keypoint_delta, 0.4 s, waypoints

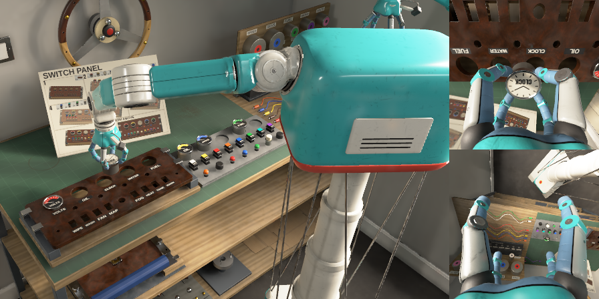R 536 637 1439, 0 100 0, -100 0 -9, 126, tips 0 -73 123, 72 0 123, 0 72 123, -72 0 123. L -300 967 1154, 0 100 0, -8 0 -100, 51, tips 0 32 123, 33 0 123, 0 -33 123, -31 0 123. Base. Camera 1111, 4 62 79, 100 -6 0

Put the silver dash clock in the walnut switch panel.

R500500500 L479522483501500514499501485t500480492i473501489m503527489r526501489 B500500500
